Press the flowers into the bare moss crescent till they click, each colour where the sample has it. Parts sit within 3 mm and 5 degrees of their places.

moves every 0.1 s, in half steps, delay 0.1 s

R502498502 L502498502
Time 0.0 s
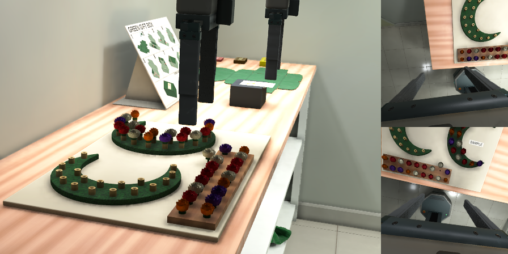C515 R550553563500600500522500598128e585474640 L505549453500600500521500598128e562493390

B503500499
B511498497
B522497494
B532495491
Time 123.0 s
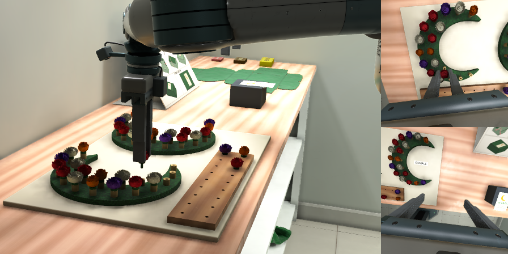C515 R532553642500600500530500595128e599483694 L480592514500600500521500598025e502511433

L504536499
L502532500
L502530500
L502522500
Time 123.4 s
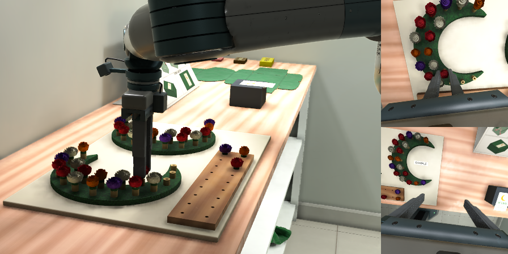C515 R532553642500600500530500595128e599483694 L480599515500600500521500598025e502514434

hold
L501508498
L501496498
L503494497
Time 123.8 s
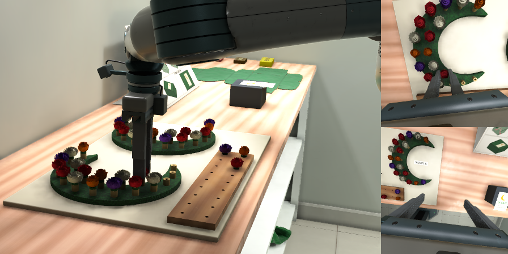C515 R533553642500600500530500595128e599483694 L480599515500600500521500598025e502514434

hold
hold
hold
L502494500
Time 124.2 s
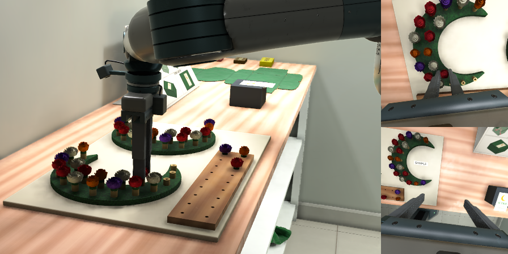C515 R532553642500600500530500595128e599483694 L480599515500600500521500598025e502514434

L502494501500500500500
L502494501500500500515
hold
hold
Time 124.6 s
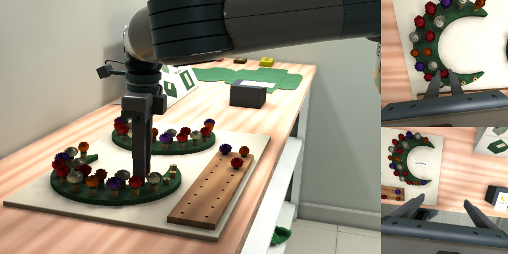C515 R532553642500600500530500595128e599483694 L480599515500600500521500598034e502514434

hold
L501496498
L504482499
L509464502
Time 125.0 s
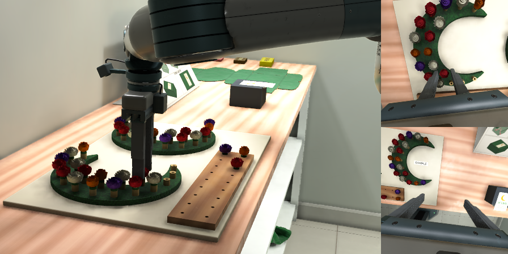C515 R532553642500600500530500595128e599483694 L480598515500600500521500598040e502514434

L529454515
L556454531
L582470545
L597482556e480496544
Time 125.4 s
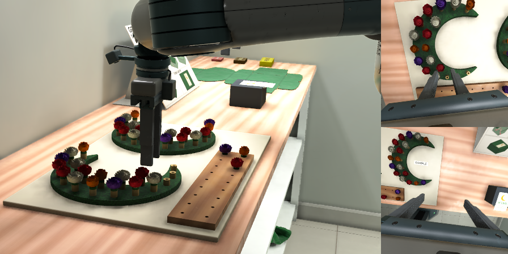C515 R532553642500600500530500595128e599483694 L486591518500600500521500598040e502511434

L604494558e478502557
L606496559e476502566
L608500559
L608498559
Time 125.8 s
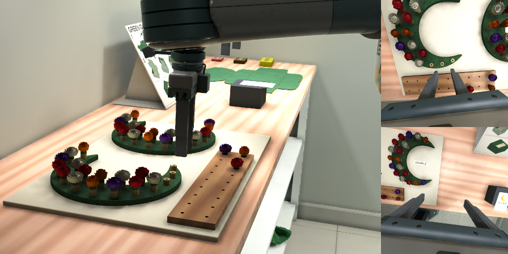C515 R532553642500600500530500595128e599483694 L503590528499600500521500598040e498511443

L608500559
L606500557
L596506552
L582514545
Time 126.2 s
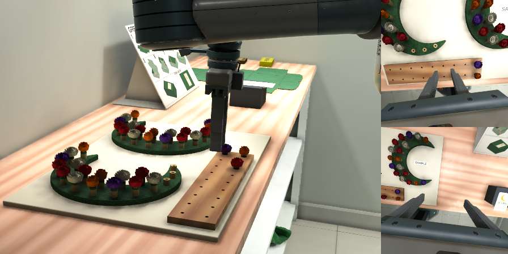C515 R532553642500600500530500595128e599483694 L521590538499600500521500598040e494513457

L557522531
L536526518
L518520506
hold
